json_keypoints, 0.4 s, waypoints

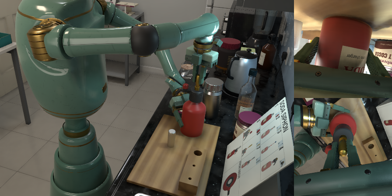R 533 -47 257, 1 1 -100, 86 -52 0, 17. L 532 -45 59, 43 -76 -48, 87 49 1, 92. Base. Camera 465 -1059 740, -11 86 -50, 99 15 4
{"right": {"points": [531.9, -47.8, 376.6, 516.8, -37.3, 256.6, 548.3, -56.3, 256.6]}, "left": {"points": [479.4, 46.6, 116.3, 580.5, -17.4, 59.4, 482.8, -72.7, 58.8]}, "base": [0.0, 0.0, 0.000]}

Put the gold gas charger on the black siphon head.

{"right": {"points": [531.6, -47.5, 377.0, 511.7, -34.2, 256.9, 552.9, -59.0, 257.0]}, "left": {"points": [479.1, 46.8, 116.9, 575.9, -19.9, 60.4, 487.2, -70.1, 59.8]}, "base": [0.1, 0.1, 0.000]}
